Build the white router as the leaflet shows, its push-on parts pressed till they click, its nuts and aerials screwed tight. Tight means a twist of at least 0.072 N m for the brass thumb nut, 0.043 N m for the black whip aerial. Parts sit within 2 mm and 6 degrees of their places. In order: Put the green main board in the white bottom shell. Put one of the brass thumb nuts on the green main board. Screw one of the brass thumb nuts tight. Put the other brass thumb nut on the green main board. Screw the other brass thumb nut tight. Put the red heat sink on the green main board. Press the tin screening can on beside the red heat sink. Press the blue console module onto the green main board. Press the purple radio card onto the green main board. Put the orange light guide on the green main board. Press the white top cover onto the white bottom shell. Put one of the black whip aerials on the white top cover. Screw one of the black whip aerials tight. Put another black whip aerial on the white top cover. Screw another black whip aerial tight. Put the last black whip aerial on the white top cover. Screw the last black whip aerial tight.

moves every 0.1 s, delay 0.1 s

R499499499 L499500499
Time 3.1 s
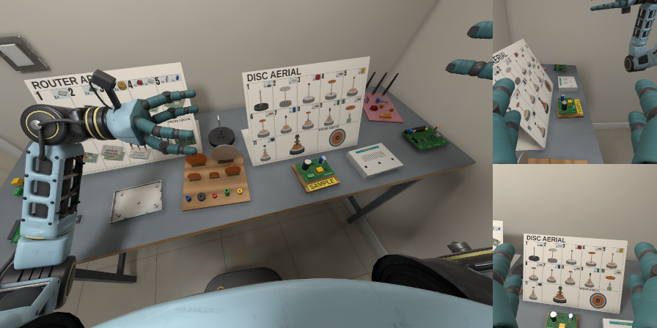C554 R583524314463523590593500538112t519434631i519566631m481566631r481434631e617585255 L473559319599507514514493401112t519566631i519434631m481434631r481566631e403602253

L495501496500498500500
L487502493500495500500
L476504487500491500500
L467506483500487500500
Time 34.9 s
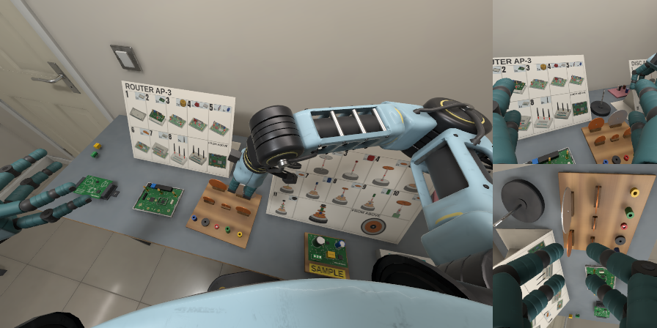C554 R499599309477594525468517407021t519482631i519519631m481519631r481481631e590557306 L416570293560507580580493440112t519566631i519434631m481434631r481566631e422610202

B498481425
B498483430
B498485438
B499487447
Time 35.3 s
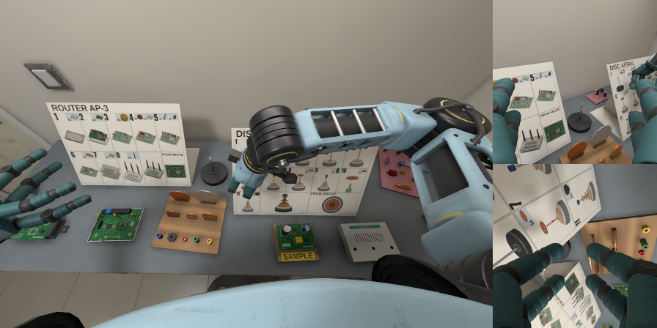C554 R499599309477594525468517407021t519482631i519519631m481519631r481481631e588557306 L416570293560507580580493440112t519566631i519434631m481434631r481566631e421610201

B499489457
B500492468
B500495480
hold
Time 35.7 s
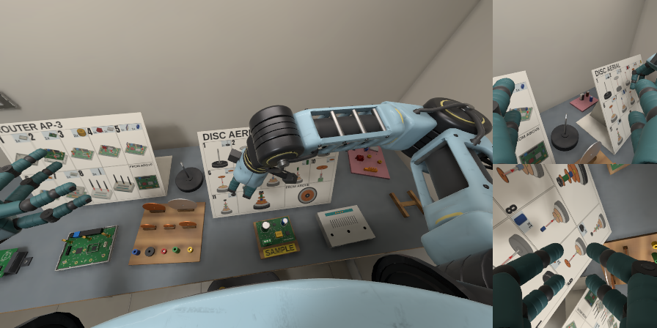C554 R498599310477594525468517407021t519482631i519519631m481519631r481481631e586557308 L416570294560507580580493440112t519566631i519434631m481434631r481566631e420610200

hold
hold
R500484499 B500500500
R505469500
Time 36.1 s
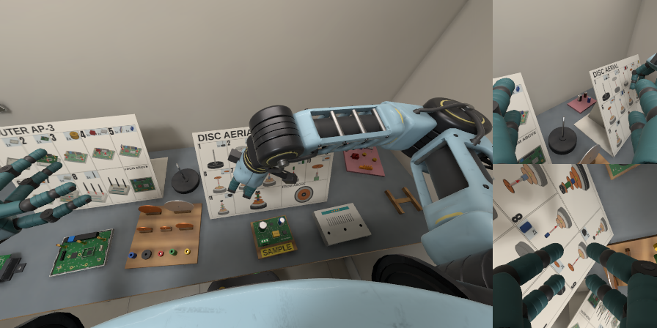C554 R499599310477594525468517407021t519482631i519519631m481519631r481481631e586557308 L416570294560507580580493440112t519566631i519434631m481434631r481566631e421610200

R523460504501498498500
R545462508501496496500
R566473512501493493500
R580485515501492491500
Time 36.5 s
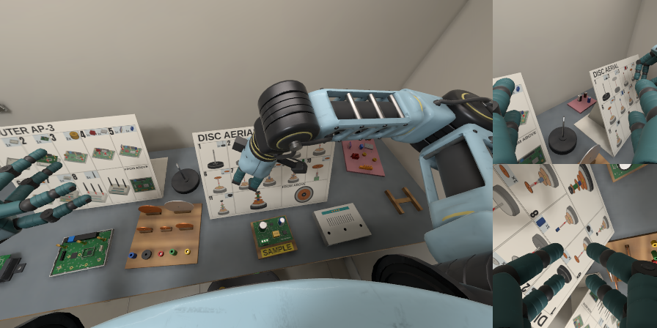C554 R506588311478594525471518406021t519482631i519519631m481519631r481481631e595552304 L416570293560507580580493440112t519566631i519434631m481434631r481566631e421610200

R587494516501491489500
R589499516502490488500
R589501516502489487500
R589501517501488486500
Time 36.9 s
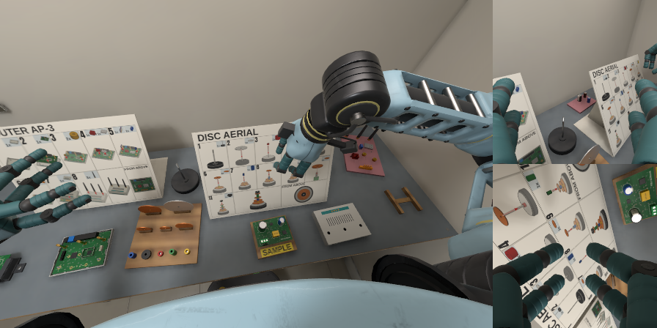C554 R532585316485596525482522404021t519482631i519519631m481519631r481481631e614551286 L416570294560507580580493440112t519566631i519434631m481434631r481566631e421610200

R588501519501487485500
R588501522501486484500
R586501527500486484500
R585501532500486483500
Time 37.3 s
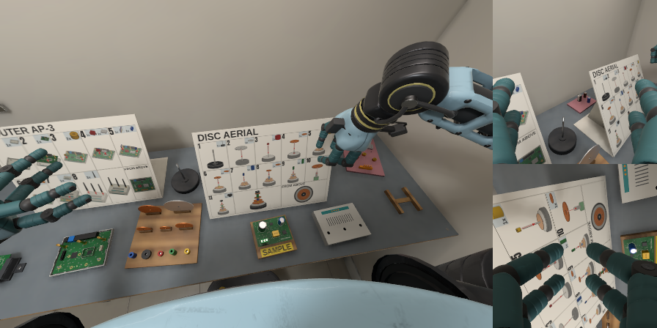C554 R558586323496597525499525403021t519482631i519519631m481519631r481481631e624550267 L416570294560507580580493440112t519566631i519434631m481434631r481566631e421610200

R582501539499486483500
R579501544499486483500
R576501549499486483500
R574500553498486483500
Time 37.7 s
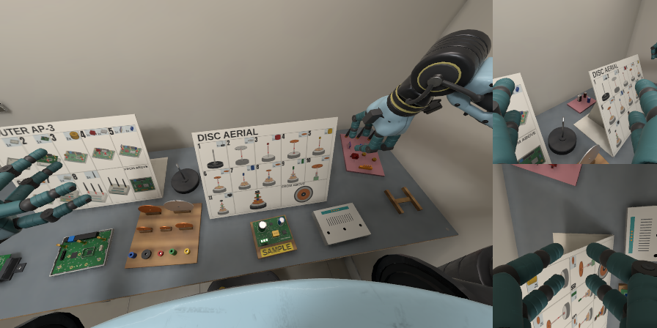C554 R583586335508597523518522404021t519482631i519519631m481519631r481481631e625550264 L416570294560507580580493440112t519566631i519434631m481434631r481566631e421610200

R573500555498486483500
R571501555498486484500e491503527
R570505555498487485500e489503528 Le500500500
R569512553498488485500
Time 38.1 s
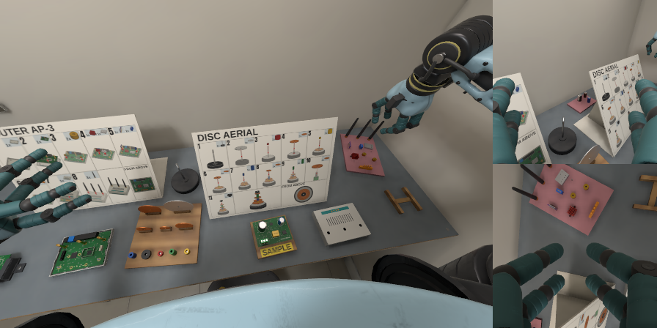C554 R606587352519596522535515408021t519482631i519519631m481519631r481481631e622551271 L416570294560507580580493440112t519566631i519434631m481434631r481566631e421609200

R563528548498489486500
R554546541498489486500
R538565529498490487500
R524577517499491489500
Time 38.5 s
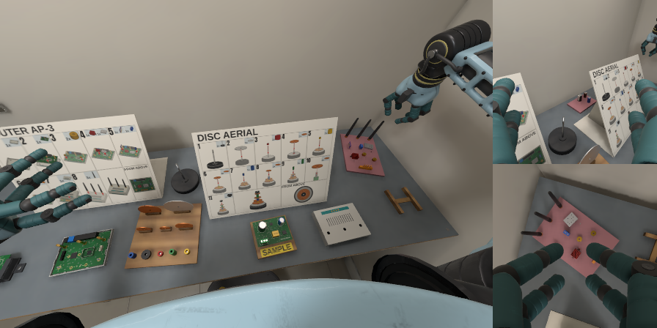C554 R625595367528593522547506412021t519482631i519519631m481519631r481481631e617554280 L416570294560507580580493440112t519566631i519434631m481434631r481566631e421610200

R512583507499494491500
R505582501500496494500
R502574499
R501562498
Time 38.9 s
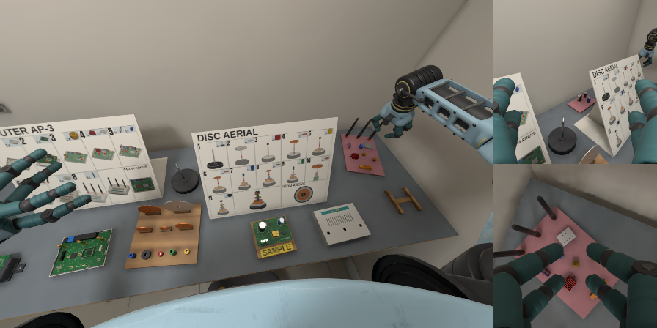C554 R629620370535591522553500415021t519482631i519519631m481519631r481481631e615560283 L416570293560507580580493440112t519566631i519434631m481434631r481566631e421610200

R500546498
R500532498
R499518498
hold
